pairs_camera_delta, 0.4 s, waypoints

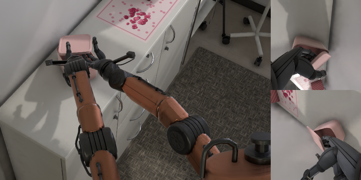R -163 -160 1569, -54 -84 10, -30 30 91, 81, tips 13 -32 89, 18 110 90, 3 111 91, -11 111 87. L -238 -144 1616, -22 -79 57, 0 -58 -81, 43, tips 13 -12 104, 17 -67 105, 3 -67 106, -11 -68 102. Camera 1365, 8 -58 -81

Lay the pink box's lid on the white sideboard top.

R: position x=+0 y=+0 z=+0 thumb thumb_x=+0 thumb_y=+0 thumb_z=+0 index index_x=+0 index_y=+0 index_z=+0 middle middle_x=+0 middle_y=+0 middle_z=+0 ring ring_x=+0 ring_y=+0 ring_z=+0 | L: position x=+1 y=-2 z=+2 rotation rx=+0.1 ry=+0.0 rz=+0.1 grip=+1 thumb thumb_x=+0 thumb_y=-1 thumb_z=+1 index index_x=+0 index_y=+0 index_z=+0 middle middle_x=+0 middle_y=+0 middle_z=+0 ring ring_x=+0 ring_y=+0 ring_z=+0
